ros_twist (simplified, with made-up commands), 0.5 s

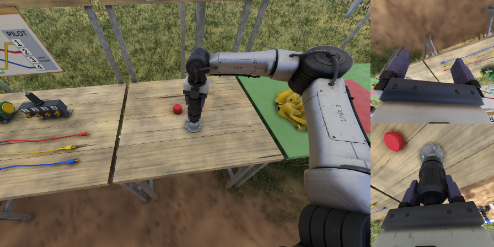R 532 -357 173, 0 0 -100, -80 -60 0, 54. L 380 441 385, 5 -2 -100, 90 43 4, 94. Base. Head -39 53. Camera 218 -47 590, 47 -38 -79, -63 -78 0

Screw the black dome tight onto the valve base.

right_twist: {linear: {x: 0.000, y: 0.000, z: -0.002}, angular: {x: 0.00, y: 0.00, z: -1.92}}
right_gripper: {position: 0.050}
left_twist: {linear: {x: 0.000, y: 0.000, z: 0.000}, angular: {x: 0.00, y: 0.00, z: 0.00}}
left_gripper: {position: 0.094}
cmd_vel: {linear: {x: 0.000, y: 0.000}, angular: {z: 0.000}}
head: {pan: 0.00, tilt: 0.00}
